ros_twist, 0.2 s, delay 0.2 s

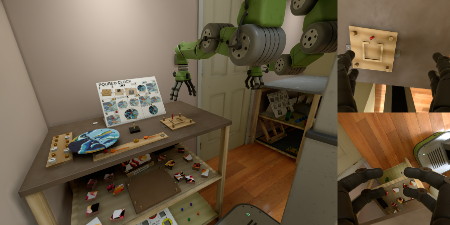R 366 -421 973, 1 1 -100, -86 51 0, 30, tips 18 -23 131, 18 23 131, -18 23 131, -18 -23 131. L 528 61 989, 0 0 -100, 0 -100 0, 126, tips 18 74 147, 18 -74 147, -18 -74 147, -18 74 147. Base. Camera -160 630 1211, 78 -52 -34, -57 -82 -5

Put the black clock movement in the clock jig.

right_twist: {linear: {x: 0.003, y: 0.011, z: 0.003}, angular: {x: 0.00, y: 0.00, z: 0.00}}
right_gripper: {position: 0.030}
right_thumb: {thumb_x: 0.000, thumb_y: 0.000, thumb_z: 0.000}
right_index: {index_x: 0.000, index_y: 0.000, index_z: 0.000}
right_middle: {middle_x: 0.000, middle_y: 0.000, middle_z: 0.000}
right_ring: {ring_x: 0.000, ring_y: 0.000, ring_z: 0.000}
left_twist: {linear: {x: 0.001, y: 0.010, z: -0.004}, angular: {x: -0.01, y: 0.00, z: 0.00}}
left_gripper: {position: 0.126}
left_thumb: {thumb_x: 0.000, thumb_y: 0.000, thumb_z: 0.000}
left_index: {index_x: 0.000, index_y: 0.000, index_z: 0.000}
left_middle: {middle_x: 0.000, middle_y: 0.000, middle_z: 0.000}
left_ring: {ring_x: 0.000, ring_y: 0.000, ring_z: 0.000}
cmd_vel: {linear: {x: 0.067, y: 0.161}, angular: {z: -0.12}}
